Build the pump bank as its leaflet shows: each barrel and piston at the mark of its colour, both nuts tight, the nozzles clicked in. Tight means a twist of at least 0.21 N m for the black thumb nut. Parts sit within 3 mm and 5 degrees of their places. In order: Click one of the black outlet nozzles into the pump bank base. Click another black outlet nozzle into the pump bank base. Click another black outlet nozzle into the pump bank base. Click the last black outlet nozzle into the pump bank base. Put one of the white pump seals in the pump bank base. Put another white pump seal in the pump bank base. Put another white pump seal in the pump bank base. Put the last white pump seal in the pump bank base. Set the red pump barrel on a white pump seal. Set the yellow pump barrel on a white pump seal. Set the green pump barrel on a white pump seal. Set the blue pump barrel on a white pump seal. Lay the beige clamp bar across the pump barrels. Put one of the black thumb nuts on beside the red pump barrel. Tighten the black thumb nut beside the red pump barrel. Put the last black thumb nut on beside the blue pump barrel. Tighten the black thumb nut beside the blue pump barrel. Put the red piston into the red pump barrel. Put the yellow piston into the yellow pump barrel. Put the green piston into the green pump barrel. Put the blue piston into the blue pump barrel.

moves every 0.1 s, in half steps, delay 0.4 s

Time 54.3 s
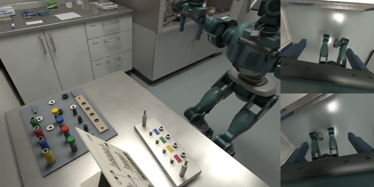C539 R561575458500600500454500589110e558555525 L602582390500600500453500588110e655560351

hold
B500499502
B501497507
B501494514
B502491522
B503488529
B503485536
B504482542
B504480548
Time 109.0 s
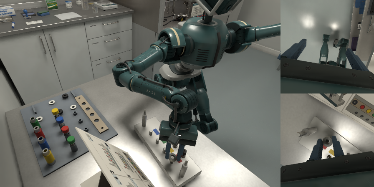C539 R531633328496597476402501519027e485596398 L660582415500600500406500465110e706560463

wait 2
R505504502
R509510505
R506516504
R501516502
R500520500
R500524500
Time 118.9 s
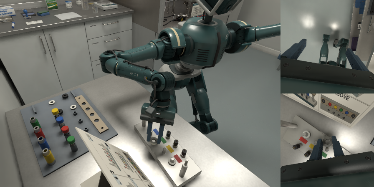C539 R518629340492592462402501522027e469592417 L660582415500600500406500465110e706560463

hold
hold
R500508500
R497516499
R497518499
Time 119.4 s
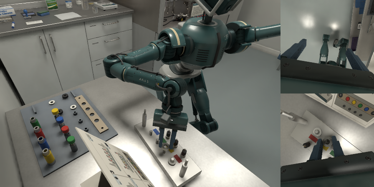C539 R526632338493592461402501519027e474594410 L660582415500600500406500465110e706560463

R500518500
R501520502
R500524500
R500518500
R500512500
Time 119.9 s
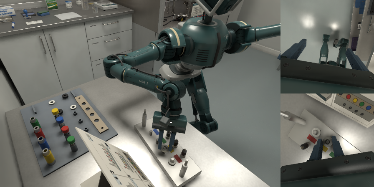C539 R526635338493592461402501519027e474594410 L660582415500600500406500465110e706560463

R500508500
hold
hold
R500502500500500500515
R500502500500500500512
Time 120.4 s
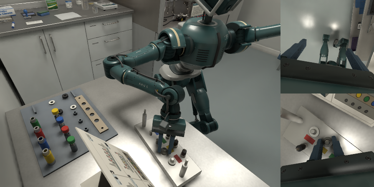C539 R526640338493592461402500519027e474595411 L660582415500600500406500465110e706560463

R500500500
hold
R500486500
R500466500
R487452506
R466454518502502499500
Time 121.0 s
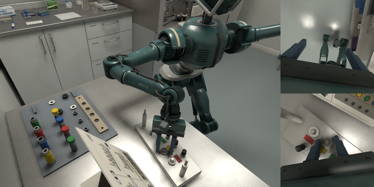C539 R526641338493592461402500519039e474595411 L660582415500600500406500465110e706560463

R442464531504506498500
R422478541504510500500
R409492546504510500500
R405500548504510498500
R406502550505512497500
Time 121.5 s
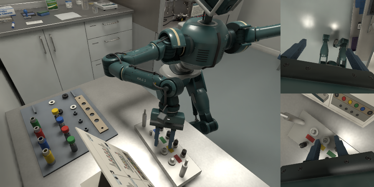C539 R522632340493592461402501520039e472593413 L660582415500600500406500465110e706560463

R406504550506512499500
R406504550506512499500
R406504550505514497500e486496575
R406504550505514497500
R406504550506514499500
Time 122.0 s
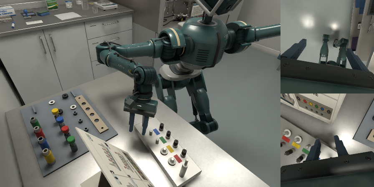C539 R498629353491594466404501529039e462589434 L660582415500600500406500465110e706560463

R406504550506514499500
R405504548505514497500
R405504548505514497500
R406502550504514498500
R408502549504512498500e504500538
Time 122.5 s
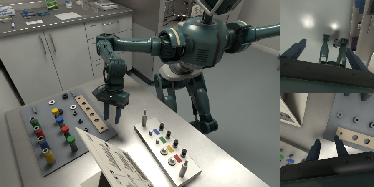C539 R471630366488595472409501541039e459587454 L660582415500600500406500465110e706560463

R406502550505512497500e503506525
R406504550505514497500
R405504548505514497500
R405504548505512497500
R408504549504512498500
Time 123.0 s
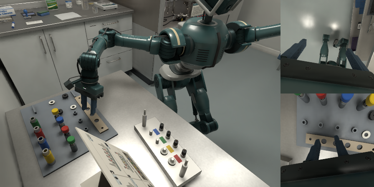C539 R445631380488597478415501552039e459586467 L660582415500600500406500465110e706560463

R408504549504512500500
R405504548504512500500
R409512546504510498500
R415520544504510498500
R432528534
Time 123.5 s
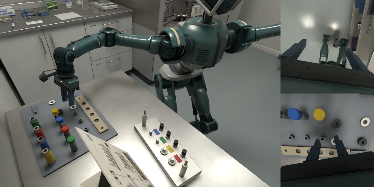C539 R419633394489598484422502562039e460586470 L660582415500600500406500465110e706560463

R456536520501504502500
R477530508
hold
R498502501500500500500
hold
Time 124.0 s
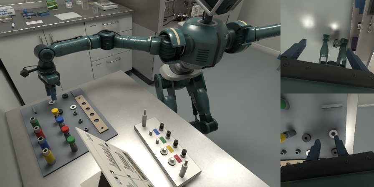C539 R396637407490599488428501569039e459587462 L660582415500600500406500465110e706560463

hold
R499512498
R497524499
R497524499
R498518501
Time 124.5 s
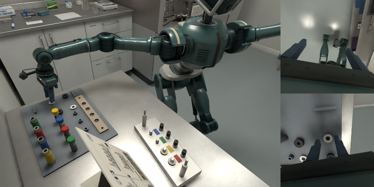C539 R393641408489599488428501570039e459589461 L660582415500600500406500465110e706560463

R500516500
R500514500
R500508500
hold
hold
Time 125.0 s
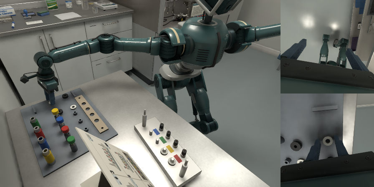C539 R392646408489599488428501570039e459590460 L660582415500600500406500465110e706560463

R500500500500500500462
hold
hold
hold
hold
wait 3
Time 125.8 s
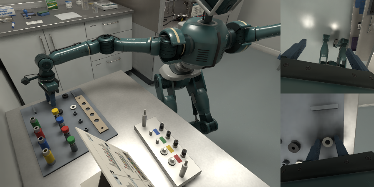C539 R392648408489599488428501570039e459591460 L660582415500600500406500465110e706560463

R502498499
R511480495500498500500
R524462489500496500500
R551458476500494500500
R578468464500490500500
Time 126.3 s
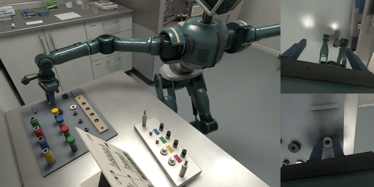C539 R392648408489599488428501570027e459591460 L660582415500600500406500465110e706560463

R594478456500486500500
R600486454501484497500
R602492453501484497500
R602494453499484498500e501506506
R602494453499482498500
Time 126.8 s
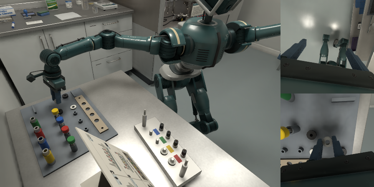C539 R406639401489599487424500565027e459588466 L660582415500600500406500465110e706560463

R601496451499482498500
R601496451500482500500
R602494453500482500500
R600494454501480497500
R599494452501480497500
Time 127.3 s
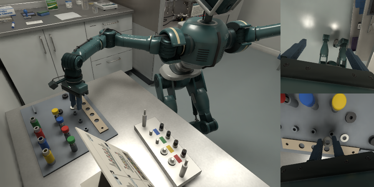C539 R434636388492599486415500552027e460587469 L660582415500600500406500465110e707560463

R600494454499482498500e498510448
R600492454500482500500
R599492452500482500500
R599494452500482500500
R600494454499482498500
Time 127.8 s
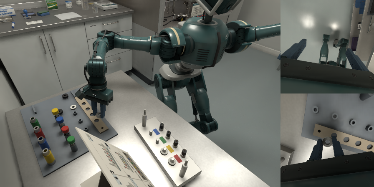C539 R462635375494599485407500536027e459586460 L660582415500600500406500465110e707560463

R600494454499484498500
R600494454500484500500
R599494452500484500500
R595496454500486500500
R589500459500488500500
